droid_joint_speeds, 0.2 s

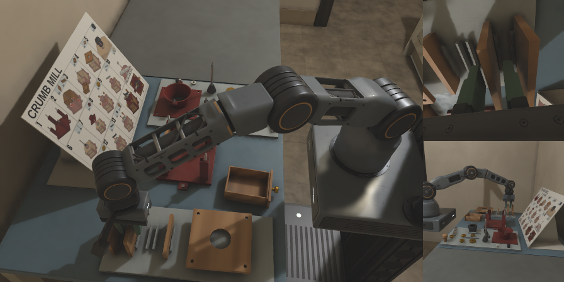R joints -28 60 50 0 70 -64, 607 288 77, 0 0 -100, 100 3 0, 26. Torso joints 520. Base. Camera 399 614 782, 7 -64 -77, -99 -12 2

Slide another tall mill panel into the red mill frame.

[0.00, 0.00, 0.00, -0.02, -0.01, 0.00, 0.98, 0.000, 0.000, 0.000, 0.00]
